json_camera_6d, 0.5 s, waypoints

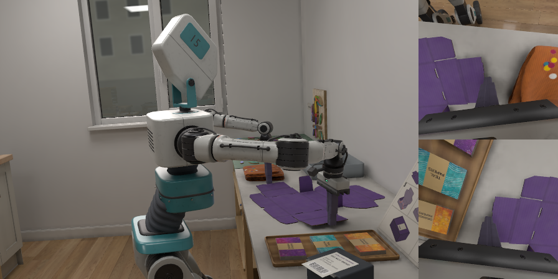R 424 282 1352, 5 97 23, -25 -21 94, 0. L 288 201 1877, 8 99 10, -24 -8 97, 0. Base. Camera 559, -7 -98 -17
{"right": {"position": [0.424, 0.282, 1.352], "rotation": [-0.967, 0.107, -0.232, -0.250, -0.212, 0.945], "gripper": 0.000}, "left": {"position": [0.288, 0.201, 1.877], "rotation": [-0.967, 0.104, -0.232, -0.241, -0.079, 0.967], "gripper": 0.000}, "base": [0.000, 0.000, 0.000]}

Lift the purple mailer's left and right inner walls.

{"right": {"position": [0.418, 0.239, 1.359], "rotation": [-0.967, 0.110, -0.230, -0.253, -0.530, 0.809], "gripper": 0.000}, "left": {"position": [0.289, 0.163, 1.855], "rotation": [-0.968, 0.105, -0.227, -0.193, 0.264, 0.945], "gripper": 0.000}, "base": [0.000, 0.000, 0.000]}
